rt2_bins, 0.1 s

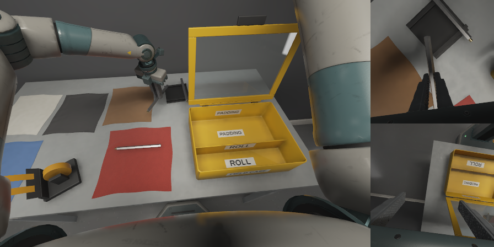R 482 -571 1321, 0 0 -100, 0 100 0, 128. L 682 76 944, 12 -6 -99, -48 -87 -1, 14. Base. Head -6 54. Camera 129 -8 1459, 58 -6 -82, -10 -100 0

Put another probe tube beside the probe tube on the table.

0 128 128 128 128 128 128 0 116 136 128 128 128 113 236 128 128 128 128 128
